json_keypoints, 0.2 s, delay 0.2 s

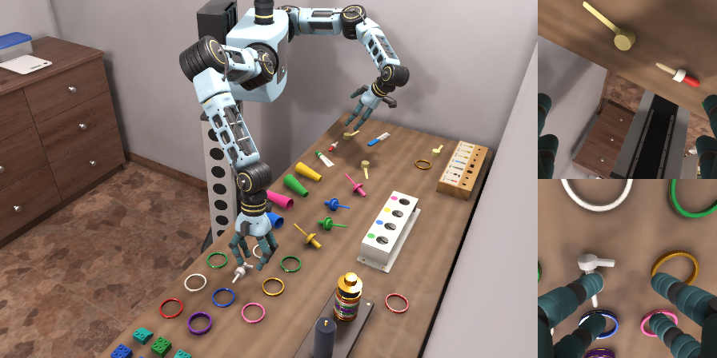R 171 -690 845, 4 -24 -97, 96 -24 10, 36, tips 19 -26 131, 19 26 131, -19 26 131, -19 -26 131. L 382 7 930, -49 34 -80, -6 -93 -36, 112, tips 19 66 131, 19 -66 131, -19 -66 131, -19 66 131. Base. Camera 362 -1446 1665, -16 79 -59, 98 20 0
{"right": {"points": [165.9, -661.6, 961.9, 143.7, -683.7, 842.7, 197.6, -697.3, 848.3], "thumb": [18.6, -26.1, 131.1], "index": [18.6, 25.9, 131.3], "middle": [-18.6, 25.9, 131.3], "ring": [-18.6, -25.9, 131.3]}, "left": {"points": [440.9, -34.5, 1026.0, 378.1, -54.5, 906.0, 386.4, 68.1, 953.5], "thumb": [18.6, 66.1, 131.0], "index": [18.6, -66.1, 131.0], "middle": [-18.6, -66.1, 131.0], "ring": [-18.6, 66.1, 131.0]}, "base": [0.0, 0.0, 0.000]}

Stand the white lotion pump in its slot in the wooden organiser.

{"right": {"points": [145.7, -657.0, 957.3, 114.7, -666.1, 838.4, 168.9, -679.4, 838.4], "thumb": [18.6, -26.4, 131.0], "index": [18.6, 25.7, 130.5], "middle": [-18.6, 25.7, 130.5], "ring": [-18.6, -25.7, 130.5]}, "left": {"points": [441.1, -34.4, 1025.9, 378.3, -54.4, 905.9, 386.7, 68.2, 953.5]}}
